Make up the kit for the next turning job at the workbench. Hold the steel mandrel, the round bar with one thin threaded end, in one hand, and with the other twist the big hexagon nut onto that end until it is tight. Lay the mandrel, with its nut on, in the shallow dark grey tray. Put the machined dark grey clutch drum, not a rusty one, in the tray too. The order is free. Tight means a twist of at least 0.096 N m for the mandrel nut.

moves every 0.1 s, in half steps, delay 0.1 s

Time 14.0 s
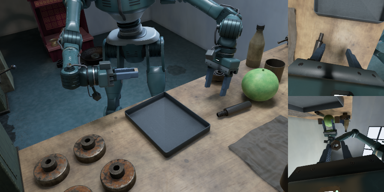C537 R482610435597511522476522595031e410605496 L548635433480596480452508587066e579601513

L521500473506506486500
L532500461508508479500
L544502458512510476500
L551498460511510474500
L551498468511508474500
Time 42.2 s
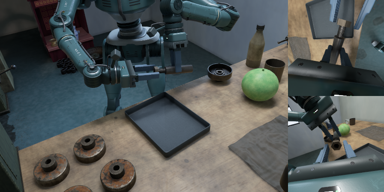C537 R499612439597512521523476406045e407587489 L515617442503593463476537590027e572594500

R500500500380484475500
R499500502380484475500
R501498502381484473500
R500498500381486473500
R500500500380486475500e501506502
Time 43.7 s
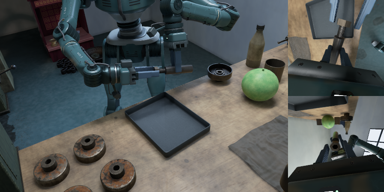C537 R499612438597513521475545586045e409596492 L515617442503593463476537590027e572594500

R500500500380486475500
R500500500389486477479
R498500501429492486500
R501498502473496493500
hold
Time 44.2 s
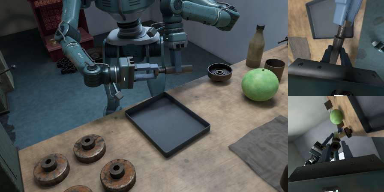C537 R499612438597512521484597518031e409598493 L515617442503593463476536590027e571594500

R501500502509500502500
R501500502549506511500
R501500502592510521490
R499500502614514525500
R501500502620514525500
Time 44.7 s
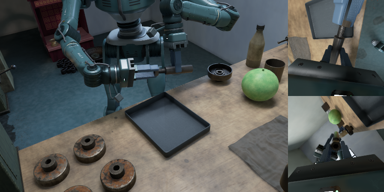C537 R499612438597512521478584550031e409597492 L515617442504593463476536590027e571594500

R501500502620514525500
R501500502620514525500
R501500502620514525500
R499500502620514525500e496486495
R501500502620514525500
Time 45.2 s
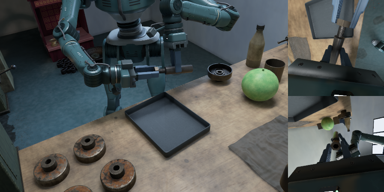C537 R499612438597513522480489597031e409595491 L515617442504593463476536590027e571594500

R501500502620516525500
R501500502620516525500
R501500502620514525500
R501498502620514525500
R501498502620516525500
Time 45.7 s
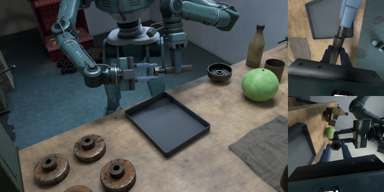C537 R499612438597512522506403524031e409591490 L515617442504593463477536590027e571594500

R501498502620516525500
R501500502620514525500e499482496
R502500501618514525500
R502498501618516525500
R501498502620516525500
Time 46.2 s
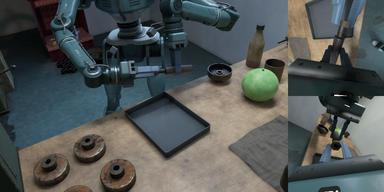C537 R499613438597512522524430433031e408588489 L515617442503593463477537590027e571594500

R501500502620516525500
R502500501620516525500
R502500501620516525500
R502498501620516525500
R502498501618514525500
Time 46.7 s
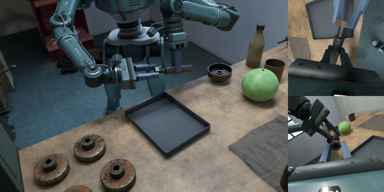C537 R499613439597512521516533407031e408585489 L515617442503593463477537590027e572594500

R502500501618514525500
R502500501620516525500
R501500502621516527500e503480497
R501500502612514525515
R501500502571510514500
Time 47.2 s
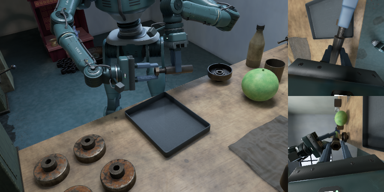C537 R499612439597512521488599497031e410581488 L515617442503593463476537590027e572594500

R501500502527504507500
hold
hold
hold
R500500500451494489500
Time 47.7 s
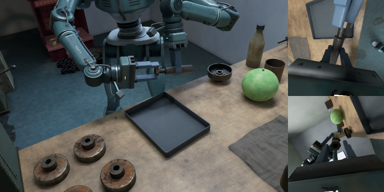C537 R500612439597513521483597518046e409580488 L515617441503593463475537590027e571594500

R500500500404488478500
R499500498382486475500
R499498498380486475500
R500500500380484475500
R500500500379484473500
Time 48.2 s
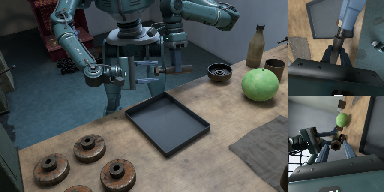C537 R500613439597513521501583444046e408583488 L515617441503593463476537590027e572594500

R500500500379484473500e503508503
R500498500380486475500
R501498502380486475500
R498500501382486475500
R498500501382486475500
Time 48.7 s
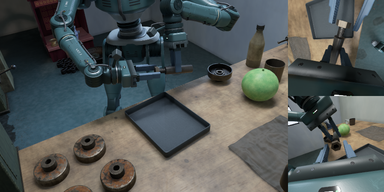C537 R500612439597512521524476406046e408587489 L515617442503593463476537590027e571594500

R500500500380486475500
R501500502380484475500
R501500502380484475500
R501498502379484473500
R501500502379486473500
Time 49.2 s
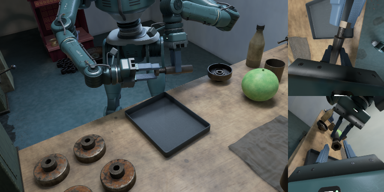C537 R500613439597512522516403483046e409591490 L515617442503593463476537590027e571594500

R500500500380486475500
R498500501382486475500e499506502
R500498500382484475500
R500498500380484475500
R501500502379486473500
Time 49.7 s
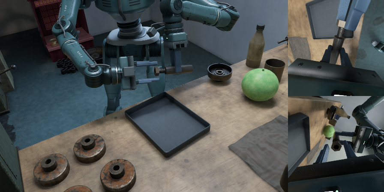C537 R500612438597512522490439579046e410593491 L515617442503593463476537590027e571594500

R498500501379486473500
R498500501380486475500
R500498500380484475500
R501500502380484475500
R501500502380486475500
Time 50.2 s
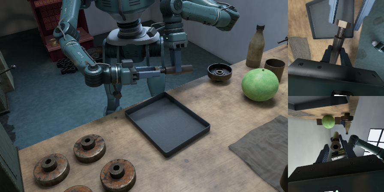C537 R500612438597513522475535590046e410596492 L515617442503593463476537590027e571594500

R500500500380486475500
R498500501389486477479e502504499
R501500502429490486500
R500498500473496493500
hold
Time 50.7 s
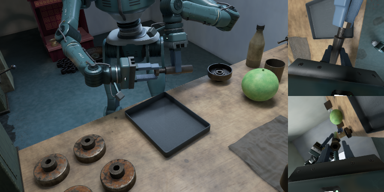C537 R500612438597513521483597518031e410597492 L515617442503593463476536590027e571594500

hold
hold
R499500502509500502493
R501500502549506511500
R501500502592512521504
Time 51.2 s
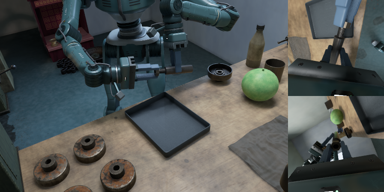C537 R500612438597512521483595524030e410597492 L515617442504593463476536590027e571594500

R501500502614514525500
R501500502618514525500
R500500500620514525500
R500500500620516525500
R501500502620516525500
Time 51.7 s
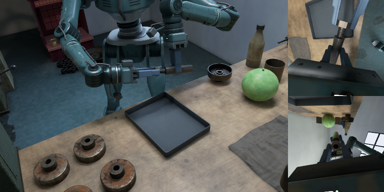C537 R500612438597513522476522594030e410595492 L515617442504593463476537590027e571594500

R501500502620516525500e494486493
R501500502618516525500
R500500500618514525500
R501498502620514525500
R500498500620516525500
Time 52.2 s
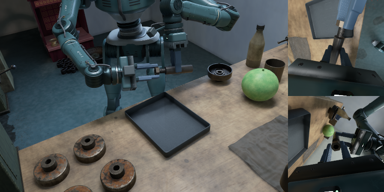C537 R500613439597512522495423563028e409592491 L515617442504593463476537590027e571594500

R501498502620516525500
R500500500620516525500
R502500499620516525500
R502500499620516525500
R502498499620516525500
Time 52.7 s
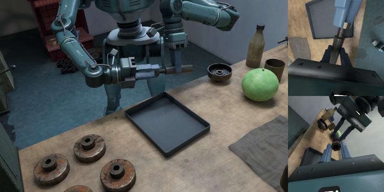C537 R500613439597512522520410460028e409590490 L515617441504593463477537590027e571594500

R502500499618516525500
R502500499618516525500
R500500500620516525500e499482496
R500500500620516525500
R500500500618516525500
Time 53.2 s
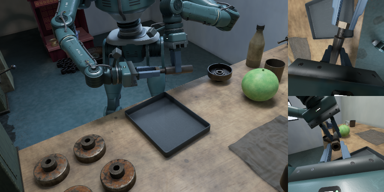C537 R500612439597512522522500402028e409587489 L515617442503593463477537590027e572594500

R502500501621516527500
R502500501621516527500
R502500501618516525500
R502500501618516525500
R502500501620516525500
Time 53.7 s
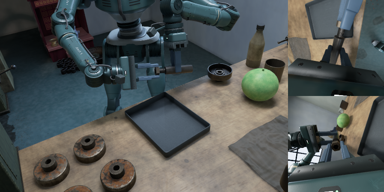C537 R500613439597512521496594465028e410583488 L515617442503593463477536590027e572594501

R502500501612514525518
R502500501572508516500
R501498502527504507500
hold
hold
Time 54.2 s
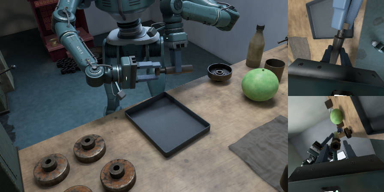C537 R500613439597513521483597518046e410581488 L515617441503593463475537590027e572594500

hold
R500500500451494489500
R500500500404488478500e500506500
R500500500382486475500
R500500500380486475500
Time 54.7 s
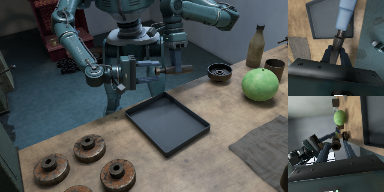C537 R501613439597512521496593464046e410582488 L515617442503593463476537590027e571594500

R500500500379486473500
R500500500379484473500
R498500499380484475500
R500500500380486475500
R500500500380486475500
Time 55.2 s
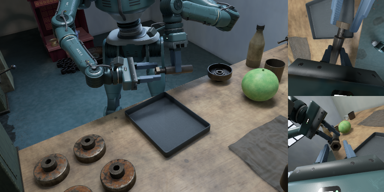C537 R500613438597512521519520404046e410586489 L515617441503593463476537590027e571594500

R500500500380486475500
R498498501380486475500e498506501
R499498502382484475500
R501500502380484475500
R501500502379486473500
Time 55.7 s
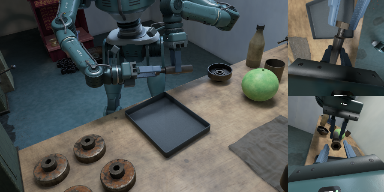C537 R500613439597512522523421442046e409588489 L515617442503593463476537590027e572594500

R500500500379486473500
R498500501382486475500
R500498500382486475500
R500500500380486475500
R501500502380484475500
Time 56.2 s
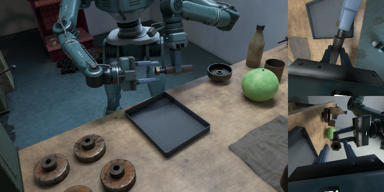C537 R500613438597512521498417556046e410592491 L515617442503593463476537590027e572594500

R501500502380484475500
R500500500380486475500e500504500
R500500500379486473500
R498498501379484473500
R501500502382484475500
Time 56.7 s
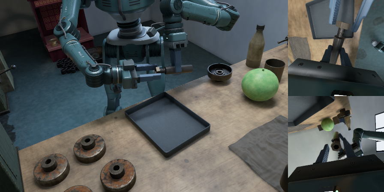C537 R500613438597512522477513596046e411594491 L515617442503593463476537590027e572594500

R501498502380486475500
R501500502380486475500
R498500501380486475500
R500500500389486477479
R500500500428490484500
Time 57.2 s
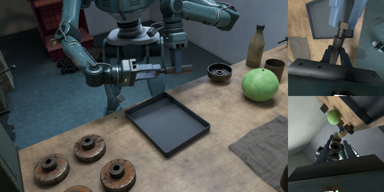C537 R500613438597513521481594530043e411597493 L515617442503593463476537590027e572594500

hold
hold
hold
R499500502
R499500502507500502492
R499500502547506511500
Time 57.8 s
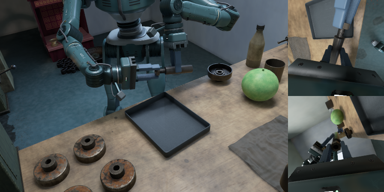C537 R501613438597512521484597520030e411598493 L515617442503593463476536590027e571594500

R501500502592510521500
R501500502616514524500e493484492
R501500502620514525500
R499498502620514525500
R501498502620514525500
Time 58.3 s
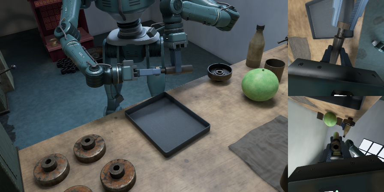C537 R501613438597512521475543587030e410595492 L515617442503593463476537590027e571594500

R501498502618514525500
R501498502618514525500
R501498502620514525500
R500500500620516525500
R500498500620516525500
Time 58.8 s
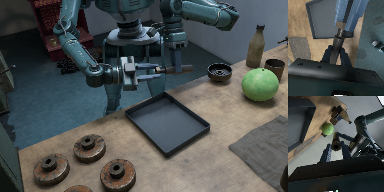C537 R501613439597512522490438578030e410593491 L515617442504593463476537590027e571594500

R500498500620516525500
R500498500620514525500 L499496502499500502500
R500500500620516525500
R500500500620516525500
R500498500619516523500e497486497 L498494501
